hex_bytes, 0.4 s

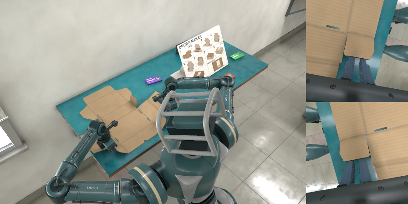R 69 1076 944, -13 97 -21, -64 8 76, 12. L -204 1077 713, 23 97 9, 63 -7 -77, 12. Base. Camera 1128, 0 71 70, 100 0 0

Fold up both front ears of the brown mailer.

9837F87E07477A27D8E489848027DE8B677D82EE31800800800
